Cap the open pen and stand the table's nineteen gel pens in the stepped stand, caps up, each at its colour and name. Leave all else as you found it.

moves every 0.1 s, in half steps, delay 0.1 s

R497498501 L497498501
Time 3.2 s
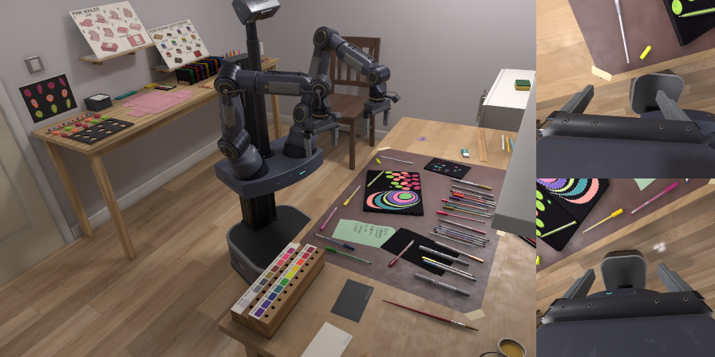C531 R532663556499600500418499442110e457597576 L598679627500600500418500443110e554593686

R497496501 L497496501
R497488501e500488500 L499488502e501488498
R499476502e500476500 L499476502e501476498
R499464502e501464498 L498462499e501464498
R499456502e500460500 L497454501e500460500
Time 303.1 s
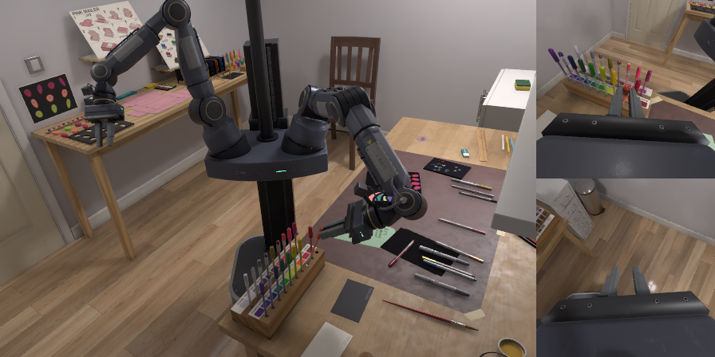C531 R358625524498580440400500503024e417543599 L517665446415548522525500597010e546600498

L468502510491500469500
L469508511491500469500
L472514510493502474500
L481518506496502482500
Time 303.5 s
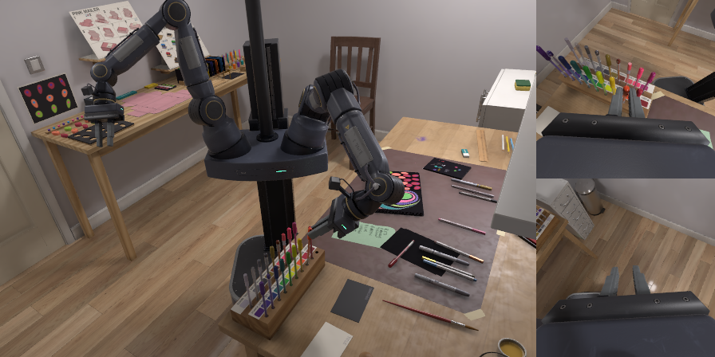C531 R358625524498580440400500503024e417543599 L511666448428567518525500597010e535588501

L489520503497500489500
L495514504
L498506504
hold
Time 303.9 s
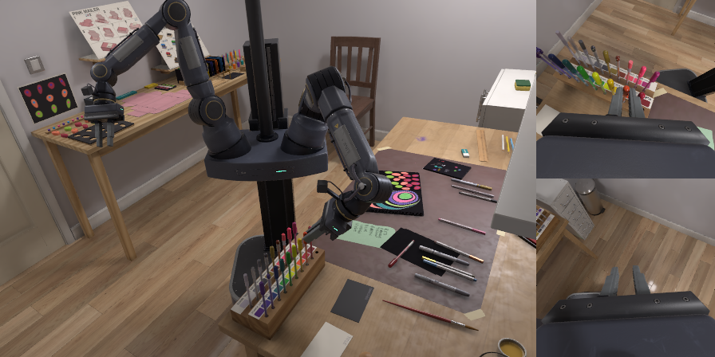C531 R358625524498580440400500503024e417543598 L509670448433572517525500597010e530586502

L502500501
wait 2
L501500503500500500510
L501500503500500500508
hold
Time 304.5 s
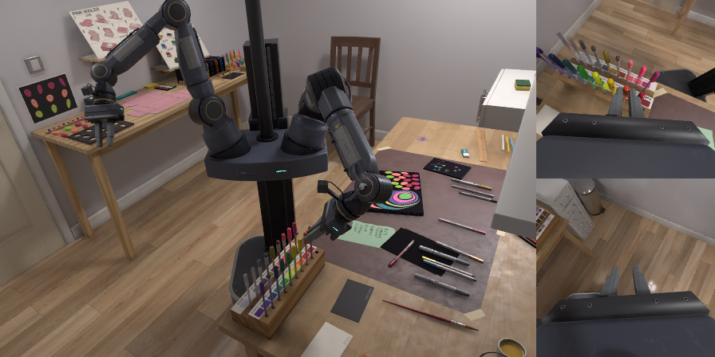C531 R358625524498580440400500503024e417543598 L509670448432571517525500597010e530587502

hold
L504496502
L519486498501498494500
L537476494504494488500
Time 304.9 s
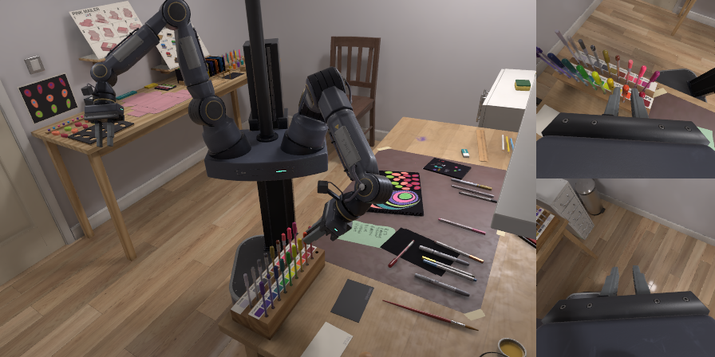C531 R358625524498580440400500503024e417543598 L509670448432571518525500597018e530587502

L546474494507488479500
L550482499508484471500
L551492502508484466500
L552502504508482466503
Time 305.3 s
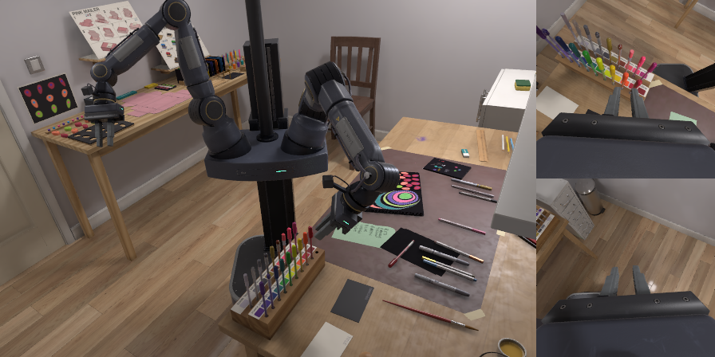C531 R358625524498580440400500503024e417543598 L516666447440578516519494598018e529583504

L551510506508482466500
L549514510508482466500
L546518510509484464500
L544522511509484464500
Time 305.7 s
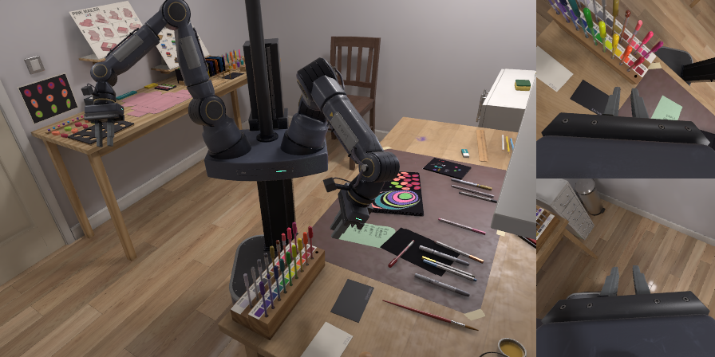C531 R358625524498580440400500503024e417543598 L527667448459590515503485599018e524582505

L544524511509482464500
L545524512508482466500
L544526511508482466500
L544526511509482464500
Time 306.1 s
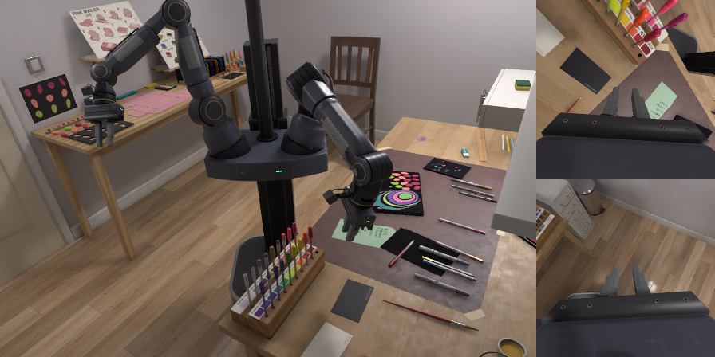C531 R358625524498580440400500503024e417543598 L537673450483597518484479597021e518584504

L540526509509482464500
L540528509509482464500
L542530510509482464500e467556485
L540528509508484466500e467562485
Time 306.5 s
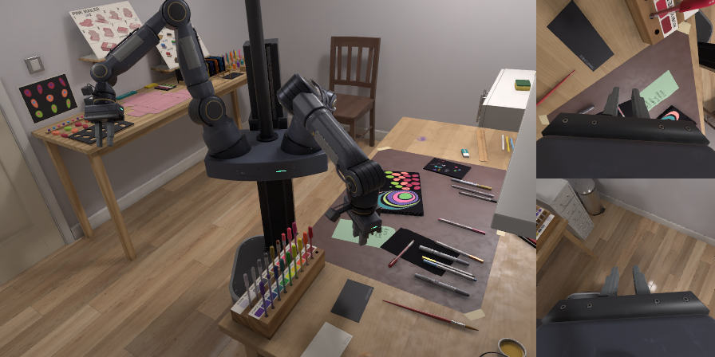C531 R358625524498580440400500503024e417543598 L546679452505597524466479592021e511592502

L538528509508484466500
L538530509510482467500e482572486
L538532509511482465500e487582486
L537532508509482464500e496578487
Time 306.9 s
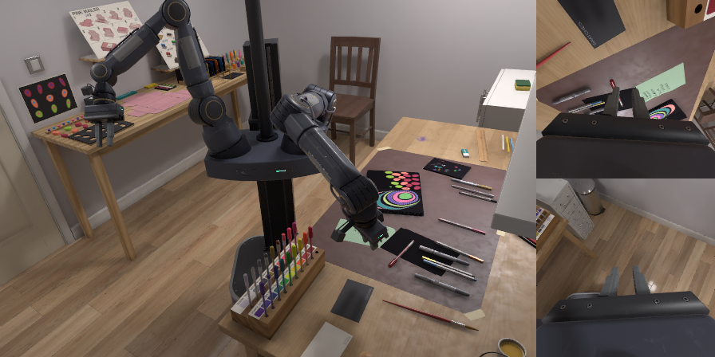C531 R358625524498580440400500503024e417542598 L554685453525591533450483585021e505605500

L537532508508482466500e506574489
L537532506508482466500e514580489
Re496498498 L535532507508484468500e521584490
L531530505508486471500
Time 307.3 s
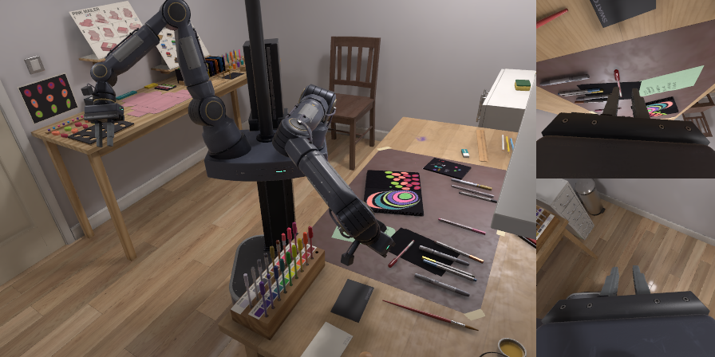C531 R358625524498580440400500503024e417543599 L561691454541580543436492577021e506621497

L529526506506490480500
L526524507502494488500
L514514503
L505504503
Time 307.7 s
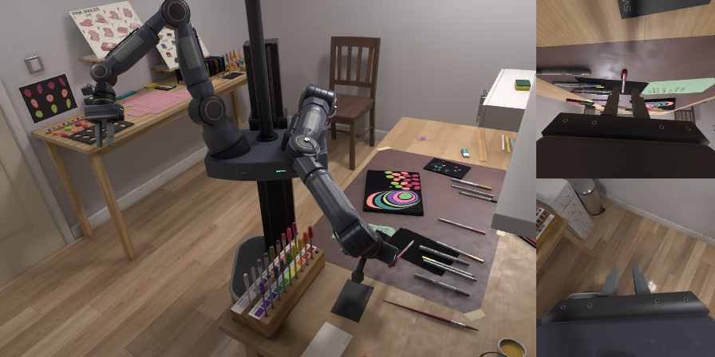C531 R358625524498580440400500503024e417542599 L567697455550571550430499571021e511633496

L502498501500500500500
hold
hold
L507510508500500500495
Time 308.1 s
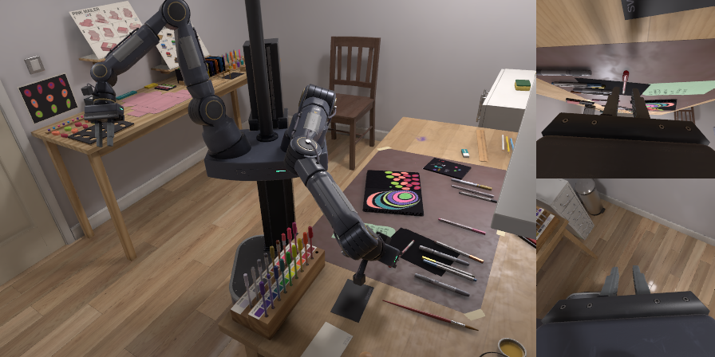C531 R358625524498580440400500503024e417542599 L568698455550570550429500571021e512633496

L513522514
L516532517
L511534513499498502500
L507530508
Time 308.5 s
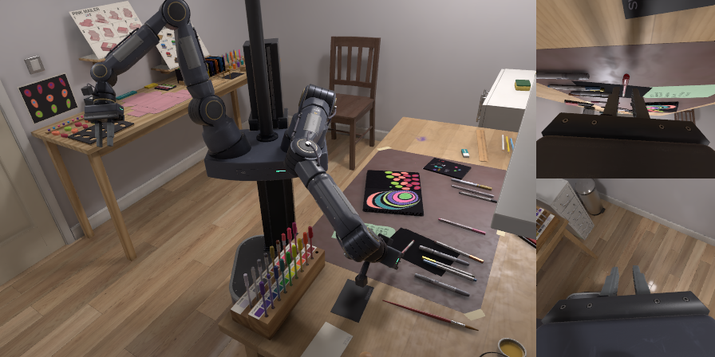C531 R358625524498580440400500503024e417542599 L570702457550570550429500571016e512635496

L503522504
L502512501
hold
hold
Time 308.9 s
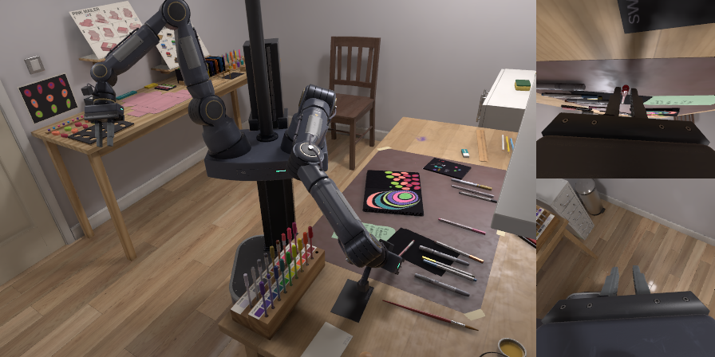C531 R358625524498580440400500503024e417542599 L571707458549571550429500570016e514638496

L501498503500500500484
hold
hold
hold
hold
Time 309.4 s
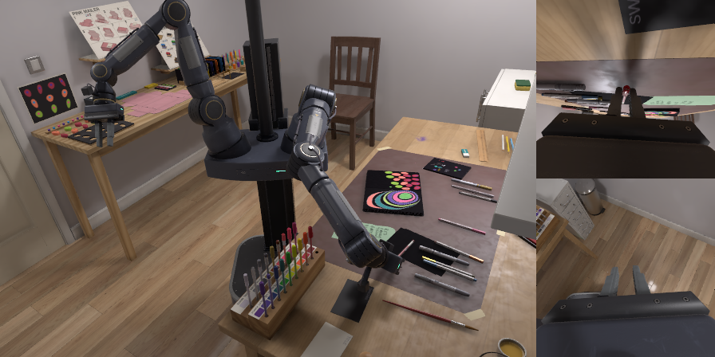C531 R358625524498580440400500503024e417542599 L571707458549571551429499570012e514638496

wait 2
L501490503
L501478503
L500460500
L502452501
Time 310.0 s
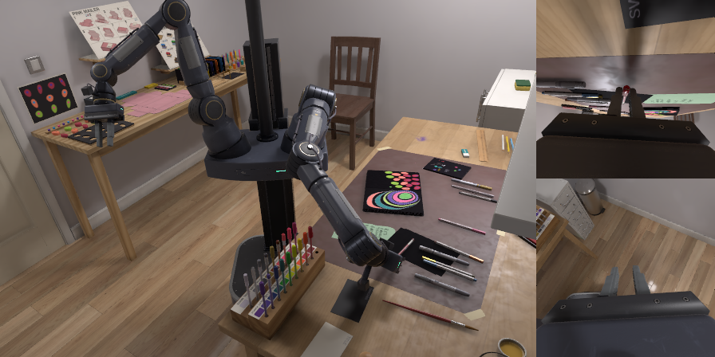C531 R358625524498580440400500503024e417542599 L571706458549571551429499570011e513637496

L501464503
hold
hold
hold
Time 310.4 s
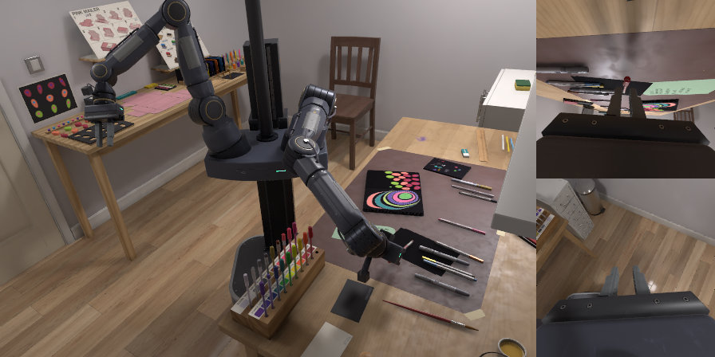C531 R358625524498580440400500503024e417542599 L571699458549571550429500570008e511633496

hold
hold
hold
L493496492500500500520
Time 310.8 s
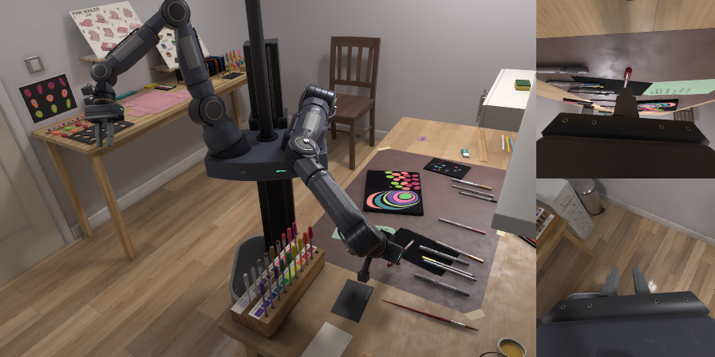C531 R358625524498580440400500503024e417542599 L571699458549571551429500570000e511633496

L488494485
L490494488
hold
hold
